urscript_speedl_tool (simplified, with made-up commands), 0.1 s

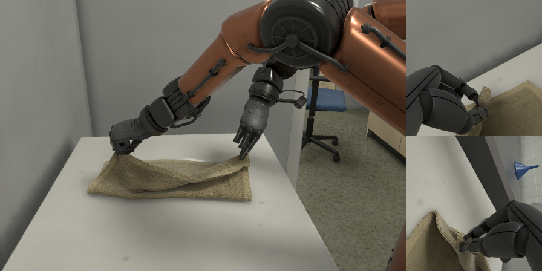R 87 345 712, -33 94 9, -25 0 -97, 0, tips 11 35 106, 13 47 106, 5 38 53, -9 36 47. L -175 358 750, -20 89 40, 98 15 16, 0, tips 11 -34 102, 14 -49 104, 6 -38 53, -9 -36 47. Camera 1289, 0 39 92, 100 0 0

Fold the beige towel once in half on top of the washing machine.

right: speedl(in_tool([-0.001, -0.073, 0.038, 0.00, 0.00, 0.00]), a=5)
right: rq_move(254)
right: set_thumb([0.000, 0.000, 0.000])
right: set_index([0.000, 0.000, 0.000])
right: set_middle([0.000, 0.000, 0.000])
right: set_ring([0.000, 0.000, 0.000])
left: speedl(in_tool([0.054, -0.035, 0.057, 0.18, 0.21, -0.60]), a=5)
left: rq_move(255)
left: set_thumb([0.000, 0.000, 0.000])
left: set_index([0.000, 0.000, 0.000])
left: set_middle([0.000, 0.000, 0.000])
left: set_ring([0.000, 0.000, 0.000])
